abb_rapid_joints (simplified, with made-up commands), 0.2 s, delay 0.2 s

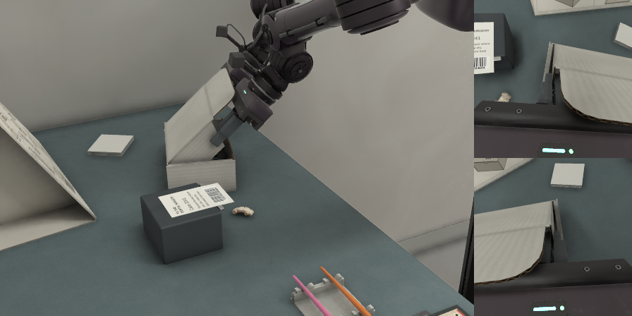R joints 90 44 -126 109 -24 -47 -42, 560 -170 112, 70 2 -71, -4 -100 -6, 2. L joints 79 17 -109 95 -53 -56 -16, 557 17 115, 71 1 -70, 8 -99 6, 2. Torso joints 800. Base. Camera 634 1098 614, -10 -89 -45, -99 12 -3
T_ROB_R: MoveAbsJ [89.6,44.5,-125.8,108.5,-23.6,-47.2,-42.1], v10, fine, tool0;
T_ROB_R: g_MoveTo 2.2;
T_ROB_L: MoveAbsJ [79.3,17.3,-109.0,94.7,-53.4,-55.7,-16.1], v10, fine, tool0;
T_ROB_L: g_MoveTo 2.0;
Set_torso [800.3];
Set_base [0.0,0.0,0.0];

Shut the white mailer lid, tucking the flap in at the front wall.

T_ROB_R: MoveAbsJ [87.1,50.2,-132.3,112.4,-1.7,-51.1,-62.8], v150, fine, tool0;
T_ROB_R: g_MoveTo 0.0;
T_ROB_L: MoveAbsJ [76.5,13.1,-111.1,95.5,-56.3,-65.0,-12.7], v100, fine, tool0;
T_ROB_L: g_MoveTo 15.8;
Set_base [-0.1,0.0,0.0];
